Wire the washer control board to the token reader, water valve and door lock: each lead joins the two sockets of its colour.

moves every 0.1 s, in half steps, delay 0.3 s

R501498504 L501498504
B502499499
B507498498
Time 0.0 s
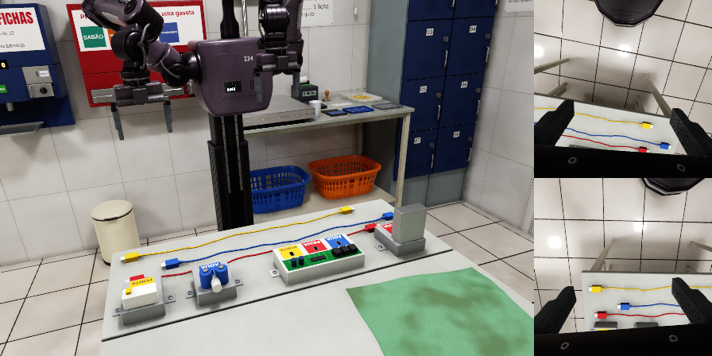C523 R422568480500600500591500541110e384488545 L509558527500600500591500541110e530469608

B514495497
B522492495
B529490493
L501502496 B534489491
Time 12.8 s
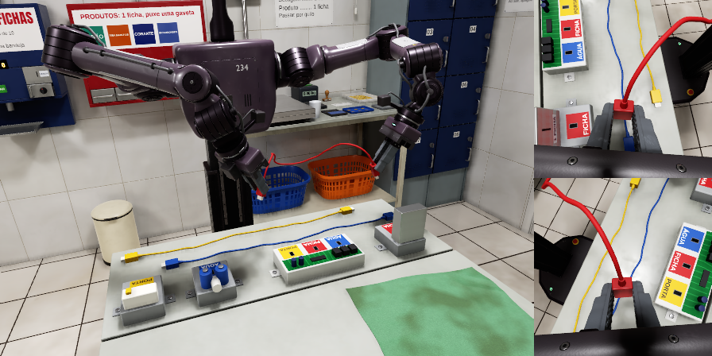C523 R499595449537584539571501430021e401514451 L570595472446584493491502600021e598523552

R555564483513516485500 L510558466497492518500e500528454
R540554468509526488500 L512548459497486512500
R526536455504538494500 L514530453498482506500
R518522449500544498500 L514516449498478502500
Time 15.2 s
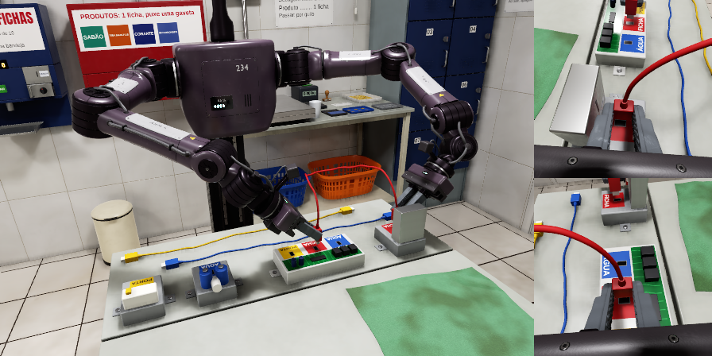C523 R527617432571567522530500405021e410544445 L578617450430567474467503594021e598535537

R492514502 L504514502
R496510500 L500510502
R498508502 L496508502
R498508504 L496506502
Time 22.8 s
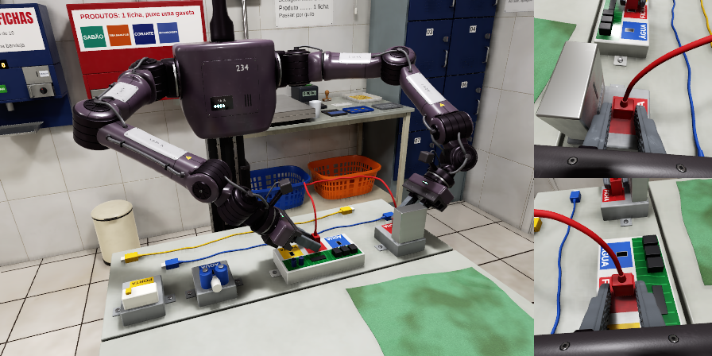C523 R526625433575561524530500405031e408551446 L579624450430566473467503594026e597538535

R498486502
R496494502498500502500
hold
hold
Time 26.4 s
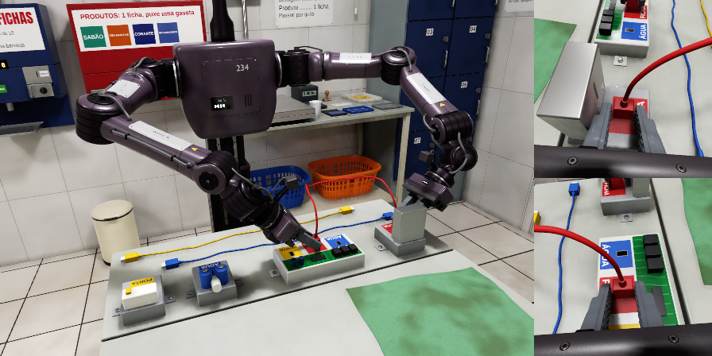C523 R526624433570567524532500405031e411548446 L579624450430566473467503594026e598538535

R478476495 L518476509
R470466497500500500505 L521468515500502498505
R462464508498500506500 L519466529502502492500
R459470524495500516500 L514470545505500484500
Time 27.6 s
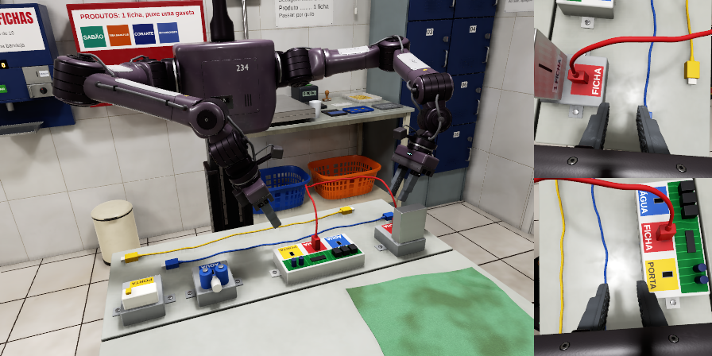C523 R500615442537592512531500405031e404528447 L583615469463592485468503595031e599531552

R397508485484500549500 L493506518516500453500e487462435
R397514485484500547500 L493514518516500453500e480462419
R395520485486500547500e552474506 L495518518516500453500e472470407
R395524485486500547500e560476507 L493520518518500455500
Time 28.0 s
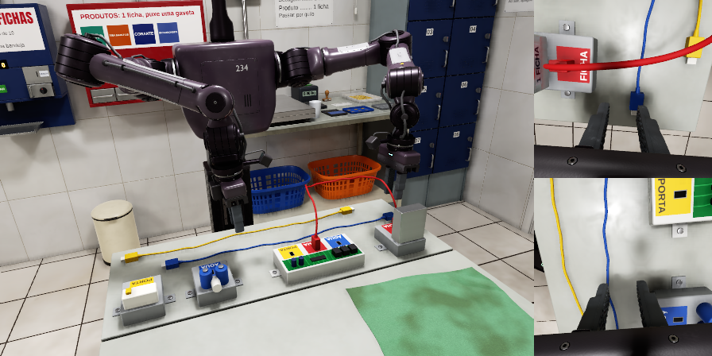C523 R478615439502600501531501405031e408518448 L582616473499600498470502595031e598527546

R403522485486500545500e564484507 L493520516516500457500
R412518488486500539500e564490509 L493518516514500461500e443482395
R436512493491500530500e548498506 L493512514509500472500e446480417
R458508498493500518500e528506501 L496504510505498482500e461490446
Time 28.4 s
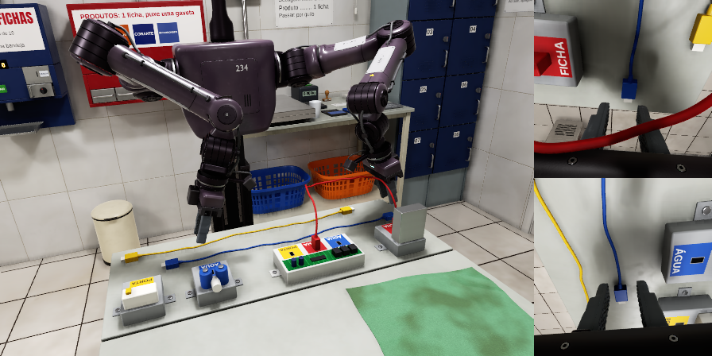C523 R455620435467594490531501405031e417512449 L581620476534594510470500595031e593520527

R478504501 L498500508502498492500e477500471
R494500502500500502500 L498500504502500498500
hold
hold
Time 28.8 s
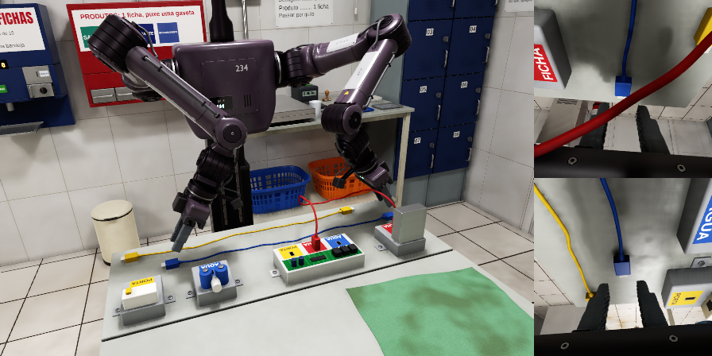C523 R443623433449585484531500405031e427511451 L581623478551585516470500595031e582517510

hold
hold
R496506502498500504500 L500504502500500496500
R494516502496498510500 L502514502502500490500e477506469
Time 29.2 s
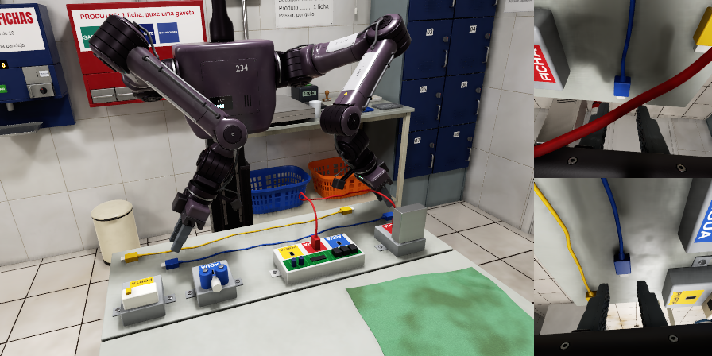C523 R443623433449585485530501405031e427511451 L581623478551584517470499595031e582517509

R490528500495500516500e556526503 L506526500505500484500e456508448
R488536497493500518500e572530509 L508534500505500480500e453522442
R490536498493500516500e560536507 L508534502505500484500e464532454
R494530500495500512500e542536504 L504530502503500488500
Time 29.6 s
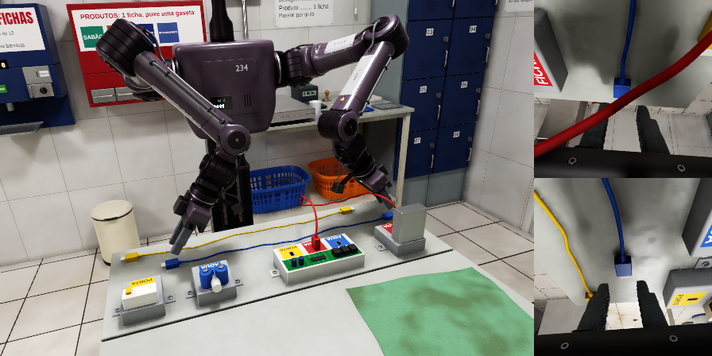C523 R442625433445581483531501405031e430513450 L581625479555582518470500595031e580517506

R496520502e522528501 L502520502
R496512502 L500510504
hold
L496500502
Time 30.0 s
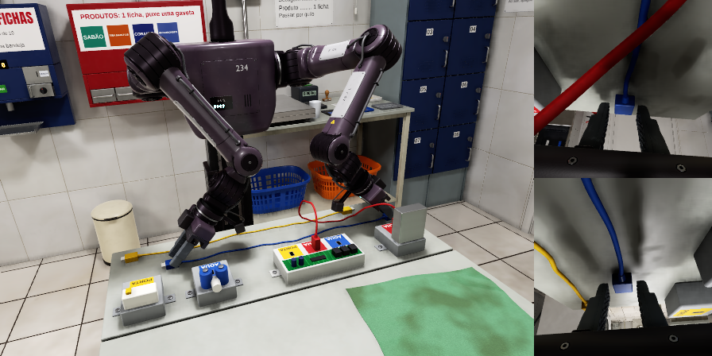C523 R441633432436574480531501405031e443520452 L583633478564574520470500595031e572523496

R498498502498500500469 L498500502500500500469
R498500502
L498498502
hold
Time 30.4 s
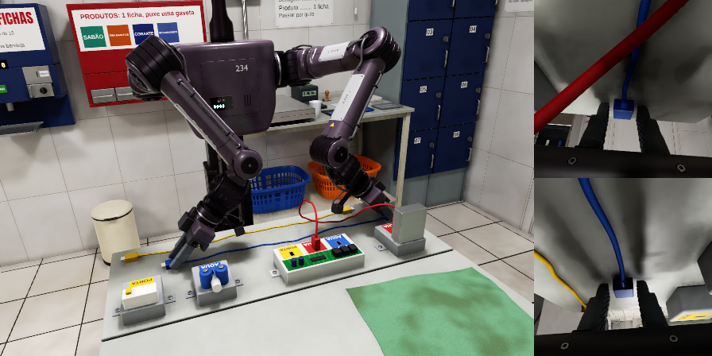C523 R441634432436574480530500405031e443522452 L583634479564574520470500595031e571524495

hold
hold
hold
hold
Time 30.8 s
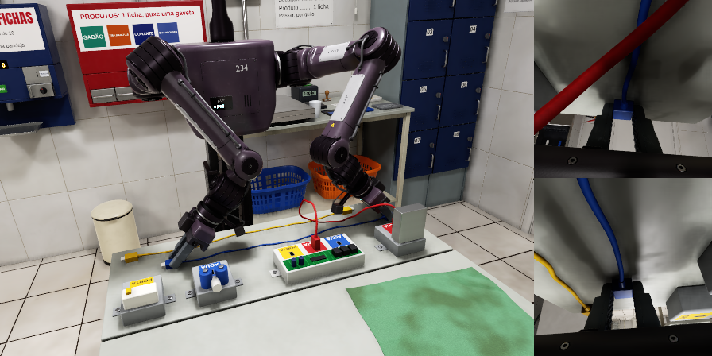C523 R441634432436574479531500405021e443522452 L583634479564575520470500595021e571524495

hold
hold
R500498500
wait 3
R500490502502500494500 L496490502500500504500
R500482502505500488500 L494480500498500510500
R502470504507500480500 L490468498493500520500
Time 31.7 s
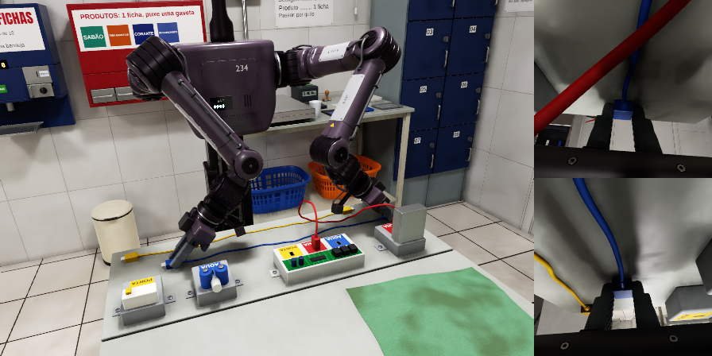C523 R441634432436574479530500405021e444522452 L583634479564575520470500595021e571524495

R506460506509498470500 L486460499491502530500
R508456504512498463500 L480456497488502537500
R510456506514498457500e372460504 L474456495488504543500
R508460504514498455500e352488507 L470458491488506545500
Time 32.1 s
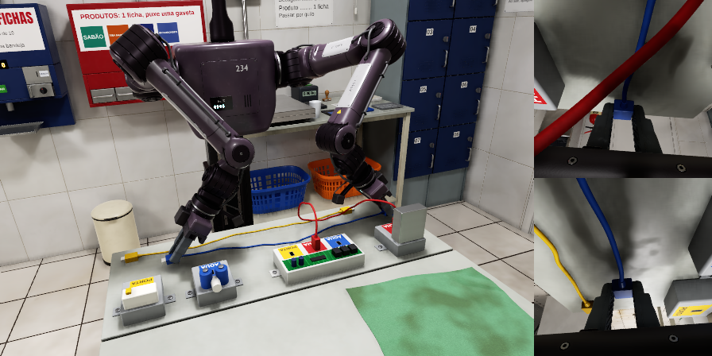C523 R442629432445582482531500405021e437516451 L582629478555582517470500595021e576520501

R508464502514496455500e347516515 L467462488488506545500e548510594
R506466502514496455500e353536523 L465464488488506545500e542530590
R508466504514496455500e368542534 L464466490488506545500e534532580
R512470505516496455500e388548537 L457470488488506547500e523538559
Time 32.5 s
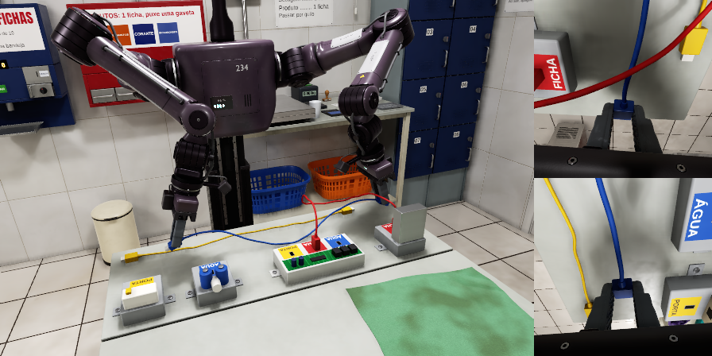C523 R444620433475596490533499406021e408507452 L576620476525596507474500596021e589513522

R518478507516496455500e410550538 L447476481490506548500e516534537
R524488505518498455500 L433486475490506546500e509530516
R530494505518498455500 L419494470490506548500e506532502
R534498508516496455500 L412498466492506548500e505530488
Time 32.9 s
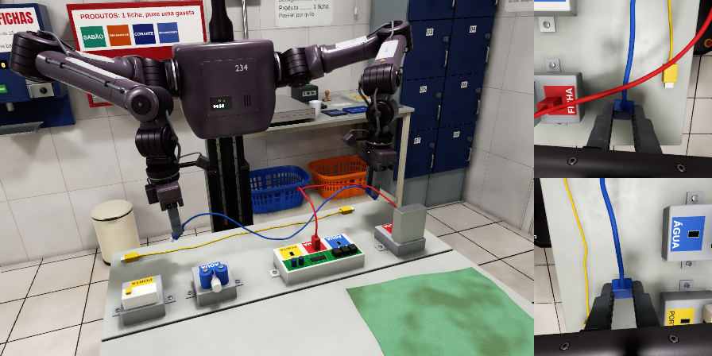C523 R447613434510599502536498407021e379516459 L567613473490599498478500598021e597521541

R536498506516498455500 L410498464492504548500e501524478
R534498496514500459500 L420500458492502544500e497518470
R535500482512500463500 L434502449492498538500
R534504460512504469500 L459504436493492530500
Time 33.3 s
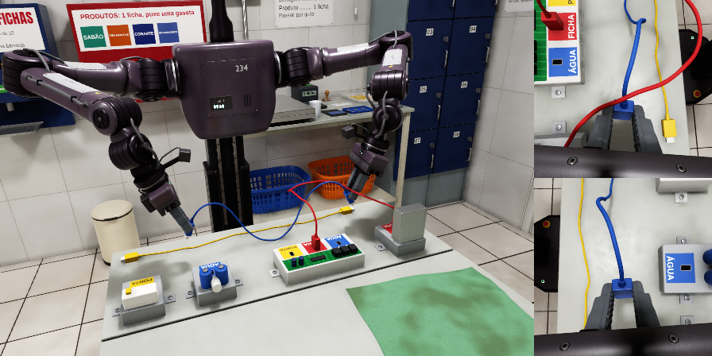C523 R454612435543589515537498407021e366525466 L550612466455589493483499599021e598527542

R535508442509508476500 L484506425493488524500
R531512433505508484500 L502512422495486518500
R527514435502508490500 L511514428497484512500
R520512451502508492500 L511514446498486508500
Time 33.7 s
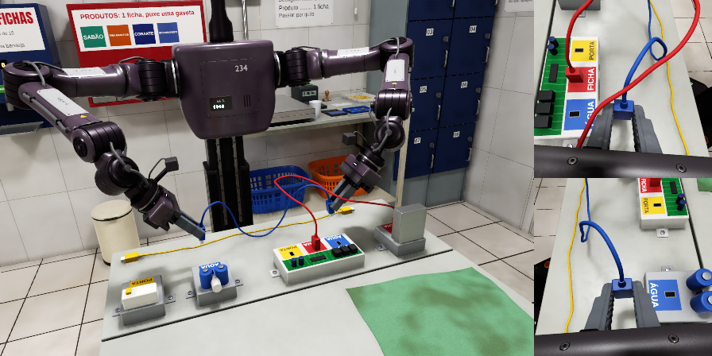C523 R462613428565573522535497406021e365531466 L538612453434574486480500598021e597532535

R511512469500506494500 L508514466498492504500
R505510486 L503508486498496502500
R500506496 L500506498
hold
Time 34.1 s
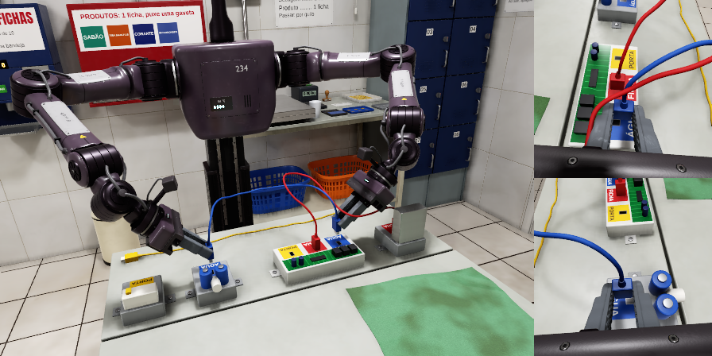C523 R468616415571567520530497405021e373535459 L540616438429567479470499596021e595536527

hold
R500500502
hold
L498498502
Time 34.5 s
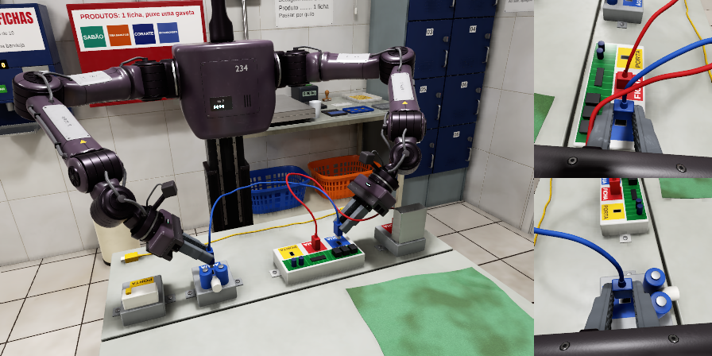C523 R468617414572567519529496404021e374536458 L540617437429567477469500595021e595537526

hold
R500498504
hold
hold
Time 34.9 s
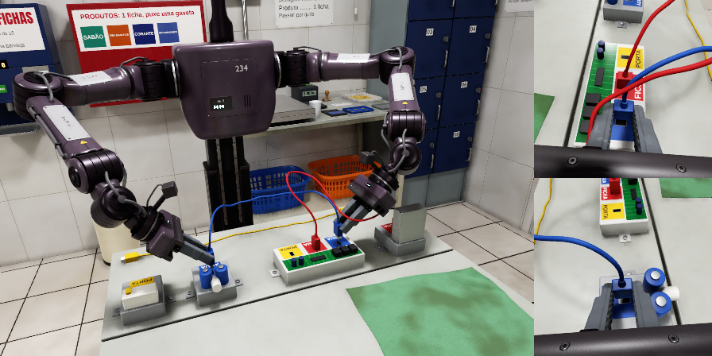C523 R468617414572567519529497404021e374536458 L540617437429567477469500595021e595537526

R500498502
hold
hold
hold
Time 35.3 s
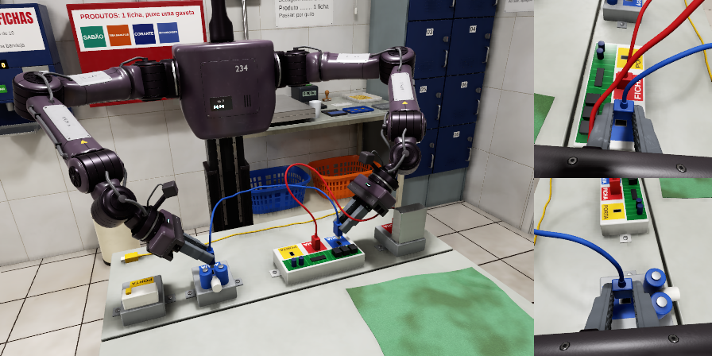C523 R468617414572567519529497404021e374536458 L540617437429567477469500595021e595537526

hold
hold
hold
hold
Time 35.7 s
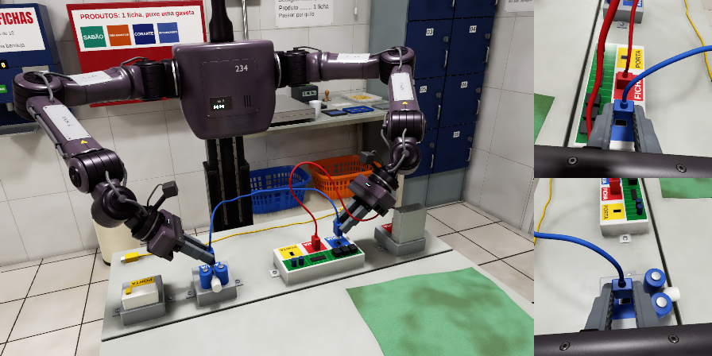C523 R468617414572567519529497404021e374536458 L540617437429567477469500595021e595537526

hold
hold
hold
hold
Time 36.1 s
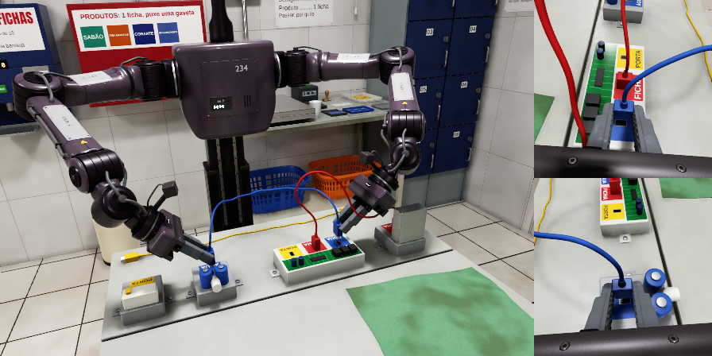C523 R468617414572567519529497404021e374536458 L540617437429567477469500595021e595537526

hold
hold
hold
hold
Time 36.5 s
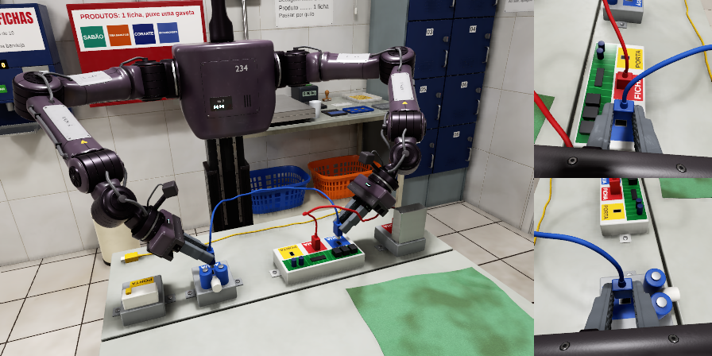C523 R468617414572567519529497404021e374536458 L540617437429567477469500595021e595537526

hold
hold
hold
hold
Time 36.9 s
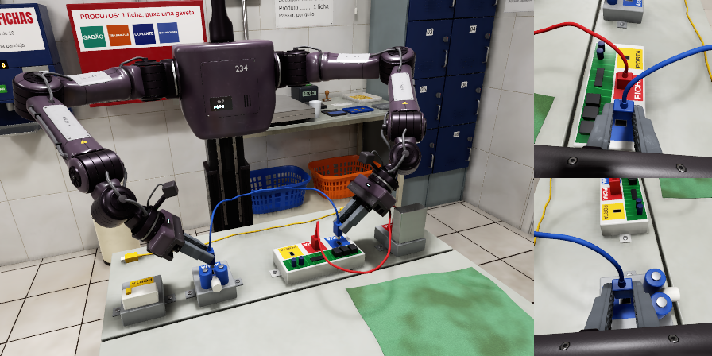C523 R468617414572567519529497404021e374536458 L540617437429567477469500595021e595537526

hold
hold
hold
hold
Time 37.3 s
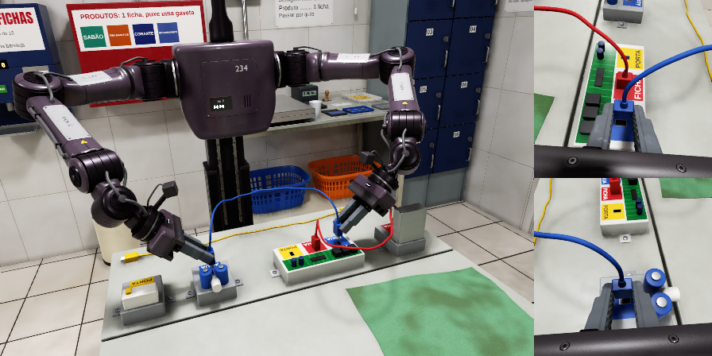C523 R468617414572567519529497404021e374536458 L540617437429567477469500595021e595537526

hold
hold
hold
hold
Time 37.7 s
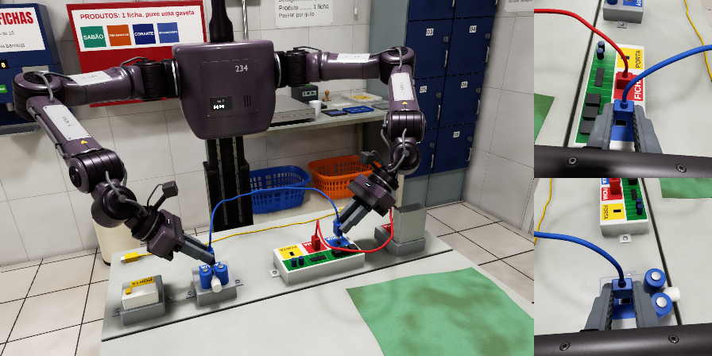C523 R468617414572567519529497404021e374536458 L540617437429567477469500595021e595537526

R496506502 L504506504
R494512500502502498500 L508514504498500502500
R496512500 L504514504
R500508502 L500510502
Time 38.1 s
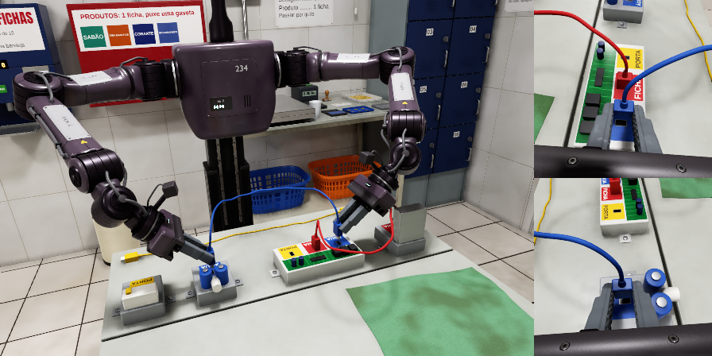C523 R468617414572567519529496404021e374536458 L540617437429567477469500595021e595537526

R500508504 L500506502
R500508502 L500508502
R500510502 L500510502
R500512502 L500512502
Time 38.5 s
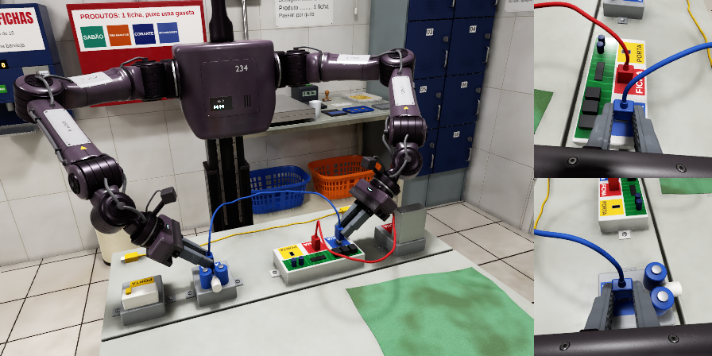C523 R468620414572566519528497404021e374538458 L541621437429566477469500595021e595539525

R500520502 L500518502
R500526502 L500526502
R500534502 L500534502
R500542502 L500544502
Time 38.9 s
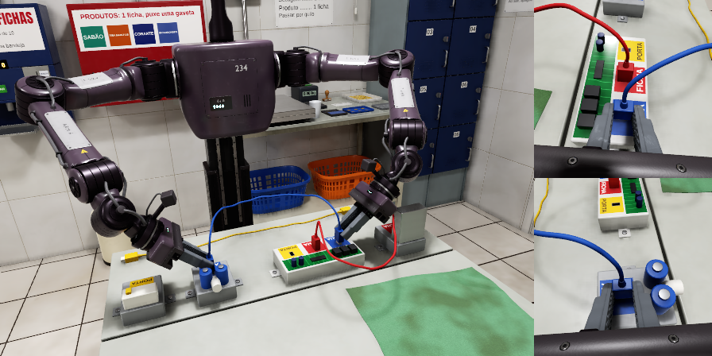C523 R468622414573566519528497404021e375539458 L541622437428566476470501595021e594540525

R500540502 L500542502
hold
hold
hold
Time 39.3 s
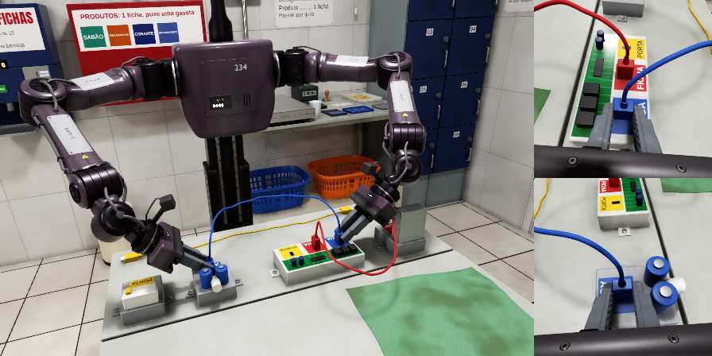C523 R468624414574564519529496404021e376540457 L541624437427564476470502595021e594541524

hold
R498522504 L500522502
R498508504 L500508502
R498500504 L500500502
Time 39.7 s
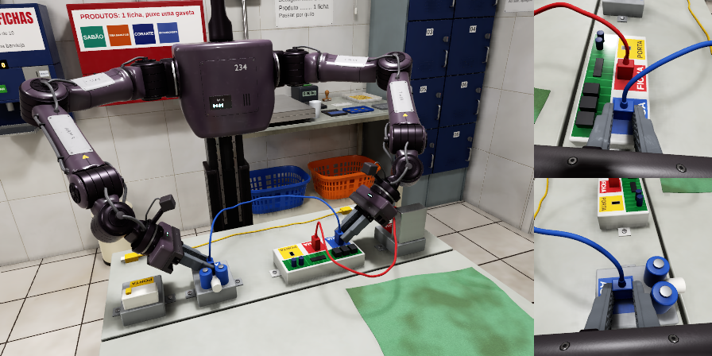C523 R468624414574564519528496404021e377541456 L541624437427564476470502595021e594542523

R498494504 L500494502
R498492504
L502492504
hold
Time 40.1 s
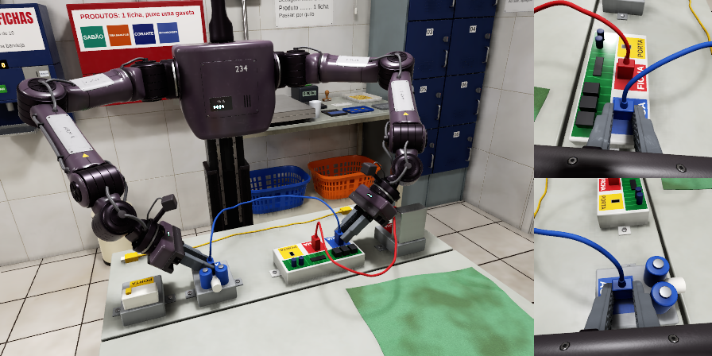C523 R468624414573566520528497404021e376540457 L541624437428566477470500595021e594541524

hold
hold
R498494504500500500510 L502494502500500500510
R498496504500500500505 L502496502500500500505
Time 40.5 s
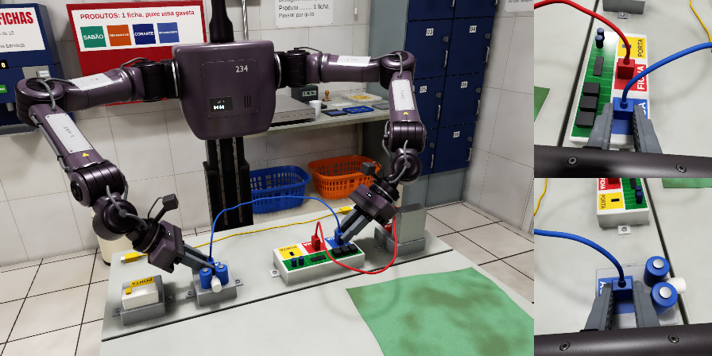C523 R468624414572566520528497404021e375539457 L541624437429566477470500595021e594540525

L502498502
hold
R492494500 L504496506
R488490497 L510490506
R480478497 L520478507
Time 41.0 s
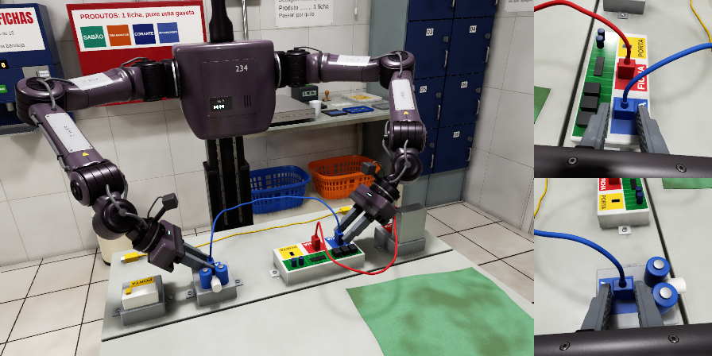C523 R468623414572566520528497404026e375539457 L541623437429566477470500595031e594540525

R472468499500500502505 L525466513500500500505
R463466510498500506500 L523464529502500494500
R461470528495500514500 L516470545505500484500
R458480548491500528500e479458523 L505480562509500472500
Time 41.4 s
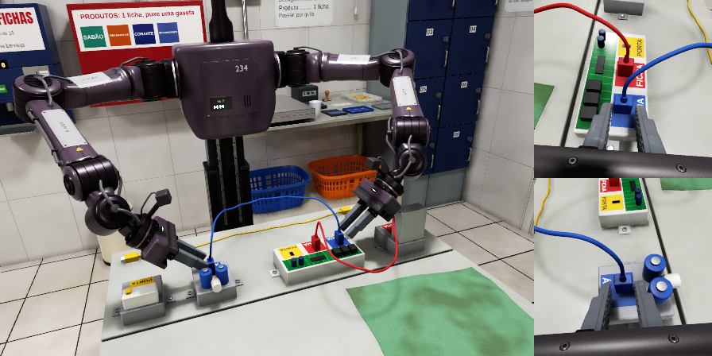C523 R464620413572566519528498404026e374538458 L544620438429566477469500595026e595539526

R457488560488498537500e481460521 L496490576514500465500
R453496558488498543500e487474515 L495496574514500459500
R450502548488500547500e498484506 L499502566516500453500e496466496
R448502536486500549500 L503502558516500451500
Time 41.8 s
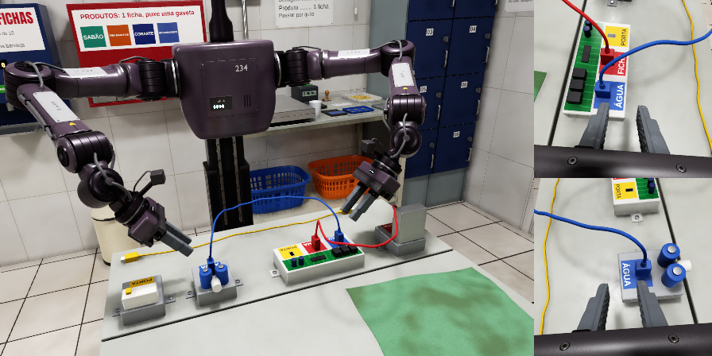C523 R455614420561578516529497404031e367531464 L547614449440577480469500595031e597533534

R445502525486498549500 L508500552516500453500
R445504523488498549500 L510502551516500453500
R445504525486500547500 L510504553516500453500
R445508525486500547500e547468472 L509508555516500453500
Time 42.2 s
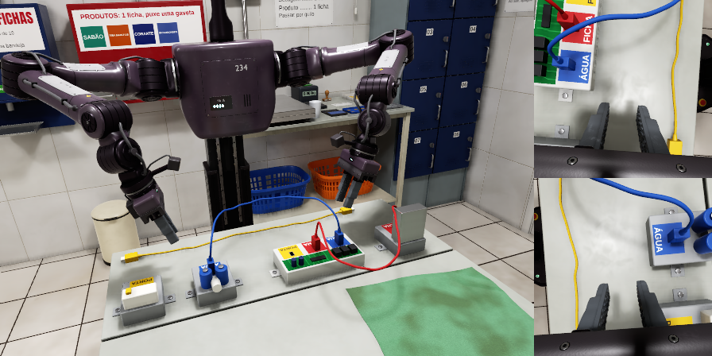C523 R444614430530595507530497405031e365526467 L547615463471595490469500595031e597527536

R443514527486500549500e560466465 L509514555516500453500e454468418
R443520525486500549500e568476461 L509520555516500451500e437458403
R443524525486500547500e574486459 L510524553516498453500e419458396
R447522524488498543500e588482460 L508522550516498457500e407464399
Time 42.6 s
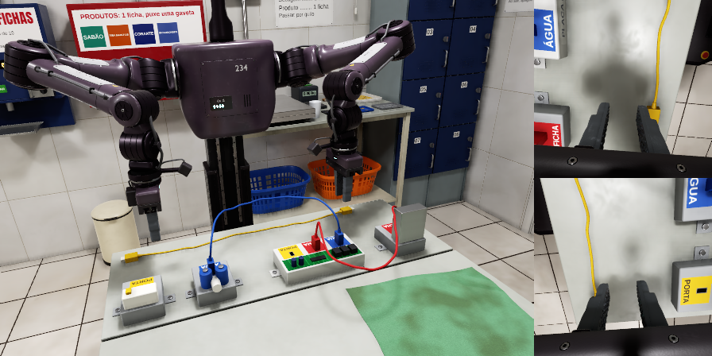C523 R432616435494600496531498405031e371520463 L550616475506600502469500595031e592520526

R453518522488498539500e598476467 L506518544514500461500e402476409
R465512518491500530500e583482476 L506512536509500470500e419488434
R479506515495500518500e555494485 L505508524505500482500e448498461
R492502510498500510500e528500491 L501504512502500492500e475500481
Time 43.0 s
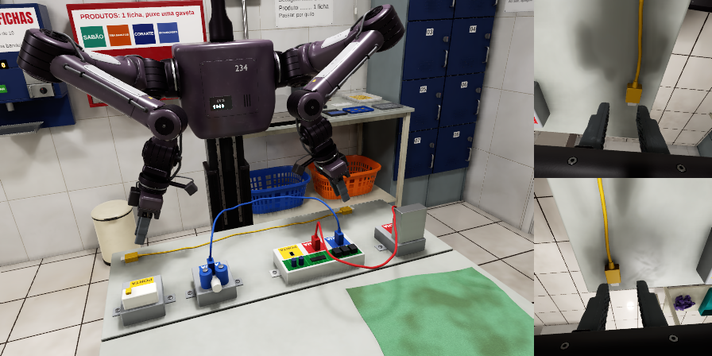C523 R420621439460591486532499405031e387515455 L552621485540591514468500595031e576511504

R498500504e512502497
hold
hold
hold
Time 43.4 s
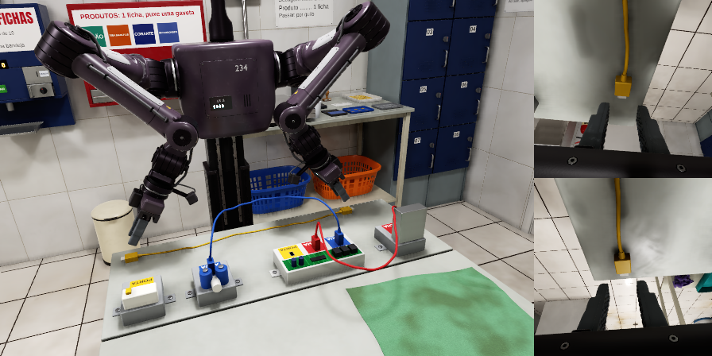C523 R416623442449584482533500405031e399512451 L553623489551584517468500595031e563510495

hold
hold
L502500504
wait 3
R498506502498500504500e520502495 L502506502502500496500e483504487
